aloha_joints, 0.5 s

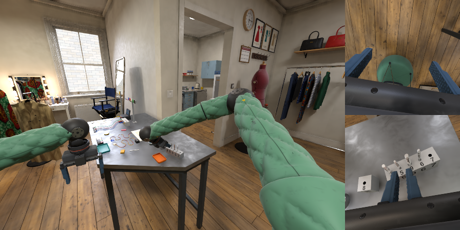R joints 115 41 -130 102 -113 98 -40, 831 -400 87, 18 -74 -65, -98 -16 -9, 15. L joints 89 35 -81 109 92 -98 75, 712 54 133, 0 0 -100, 0 -100 0, 110. Torso joints 548. Camera 145 -47 533, 83 -47 -29, -49 -87 0
[1.560, 0.609, -1.422, 1.911, 1.602, -1.707, 1.302, 1.00, 2.004, 0.714, -2.267, 1.774, -1.973, 1.707, -0.696, 0.13, 0.548]

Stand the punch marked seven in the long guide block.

[1.560, 0.609, -1.422, 1.910, 1.601, -1.707, 1.302, 1.00, 1.945, 0.770, -2.084, 1.711, -1.816, 1.485, -0.648, 0.23, 0.548]
